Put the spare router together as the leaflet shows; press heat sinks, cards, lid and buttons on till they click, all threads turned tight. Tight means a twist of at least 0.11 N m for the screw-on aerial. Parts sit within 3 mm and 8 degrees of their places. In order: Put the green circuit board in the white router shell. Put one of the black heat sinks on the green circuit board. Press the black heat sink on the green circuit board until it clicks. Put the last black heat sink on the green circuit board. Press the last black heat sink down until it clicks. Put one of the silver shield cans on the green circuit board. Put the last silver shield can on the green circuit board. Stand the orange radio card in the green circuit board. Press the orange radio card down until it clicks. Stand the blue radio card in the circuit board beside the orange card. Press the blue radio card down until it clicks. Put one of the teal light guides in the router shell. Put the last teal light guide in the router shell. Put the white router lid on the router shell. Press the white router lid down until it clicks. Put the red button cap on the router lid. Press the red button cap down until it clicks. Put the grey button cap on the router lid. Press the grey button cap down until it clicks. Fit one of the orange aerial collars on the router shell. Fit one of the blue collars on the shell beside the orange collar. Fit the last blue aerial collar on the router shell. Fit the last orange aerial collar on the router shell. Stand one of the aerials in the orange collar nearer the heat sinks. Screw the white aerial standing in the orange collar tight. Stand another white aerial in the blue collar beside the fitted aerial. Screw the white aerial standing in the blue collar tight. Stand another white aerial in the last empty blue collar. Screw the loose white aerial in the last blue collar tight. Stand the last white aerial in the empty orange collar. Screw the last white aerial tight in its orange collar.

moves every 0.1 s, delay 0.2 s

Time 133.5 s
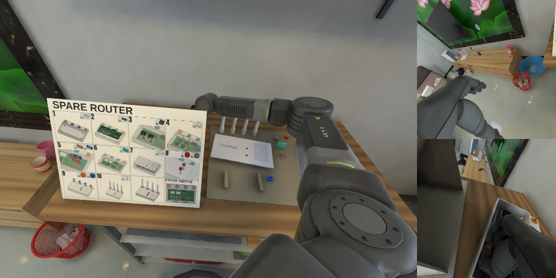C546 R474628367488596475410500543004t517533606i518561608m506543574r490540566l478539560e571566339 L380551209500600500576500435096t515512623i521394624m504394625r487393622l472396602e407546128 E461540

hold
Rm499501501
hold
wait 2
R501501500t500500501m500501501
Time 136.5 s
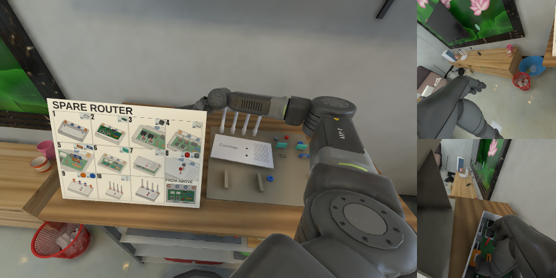C546 R476614370468592477416484552048t518506624i514594626m507544575r490540566l478539560e580562335 L380551209500600500576500435096t515512623i521394624m504394625r487393622l472396602e407546128 E461540

Rt498494499
Rt499497499
hold
Rt500503501i500496501
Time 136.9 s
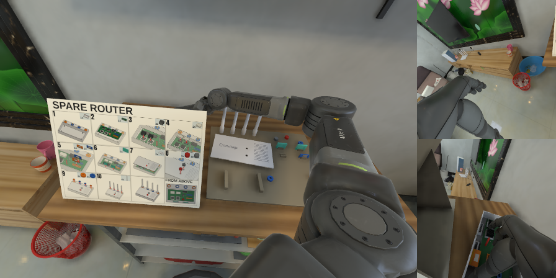C546 R476614370468592477416484552071t516489623i515605624m506544575r490540566l478539560e580562335 L380551209500600500576500435096t515512623i521394624m504394625r487393622l472396602e407546128 E461540

Rt500510501i500487502
Rt500516501i500483501
Ri500486500
Rt499510500i499488500
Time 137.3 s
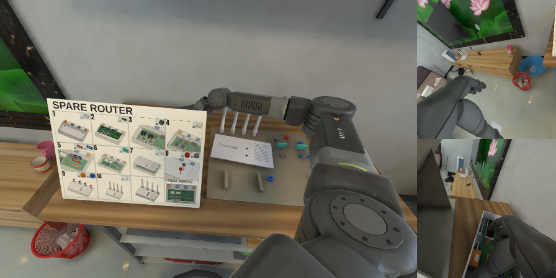C546 R476614370468592477416484552055t516498625i515593625m506544575r490540566l478539560e580562335 L380551209500600500576500435096t515512623i521394624m504394625r487393622l472396602e407546128 E461540

Rt499511500i499488500
Rt500512500i500494500
Rt500504500i500495500
Rt500503500
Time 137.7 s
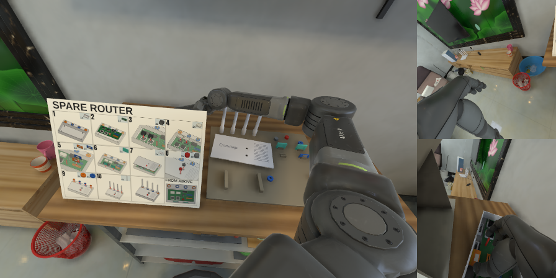C546 R476614370468592477416484552032t515514625i515579625m506544575r490540566l478539560e580562335 L380551209500600500576500435096t515512623i521394624m504394625r487393622l472396602e407546128 E461540

Rt500502500
Rt500503500i500499500
Rt500503500i500495500m500500499r500500499l500500499
R501500500t500501500i500499500l501500500
R500505499500500498500r500499500
R499513497499500495500m500500501r500500501
